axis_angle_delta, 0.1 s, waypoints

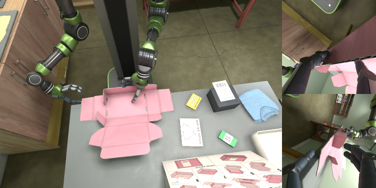R 394 -273 26, 19 94 -29, -30 34 89, 75, tips 0 -47 146, 12 45 147, -12 45 147. L 405 3 49, -7 -65 -75, 83 38 -40, 75, tips 0 75 146, 12 -7 148, -12 -26 147. Base. Camera 843 67 819, -46 1 -89, 12 99 -5

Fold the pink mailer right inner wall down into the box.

right position: 0.3 2.9 -0.5; rotation: -0.14 0.98 0.17 4.3; gripper: 7.5; thumb: 0.0 0.0 0.0; index: 0.0 0.0 0.0; middle: 0.0 0.0 0.0
left position: -0.4 0.1 -1.3; rotation: -0.11 0.99 0.09 3.5; gripper: 7.8; thumb: 0.0 0.4 -0.2; index: 0.0 0.3 -0.1; middle: 0.0 0.0 0.0
base: 0.0 0.0 0.0
